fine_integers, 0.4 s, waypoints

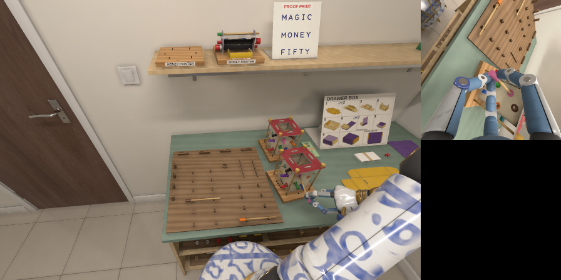R 357 -242 931, 41 59 -70, 82 9 56, 5, tips 0 -7 146, 17 10 145, -5 3 146. Base. Head -2 43. Camera 22 148 1563, 73 -2 -68, -3 -100 0
35668,-24225,93144,-17110,-22996,-12138,543,0,-664,14563,1744,954,14549,-474,303,14567,0,0,0,-286,7535

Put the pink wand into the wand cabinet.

36934,-24276,93138,-17116,-23006,-12138,0,0,451,13936,367,241,13857,977,-552,13589,1,-4,-1,-299,7531
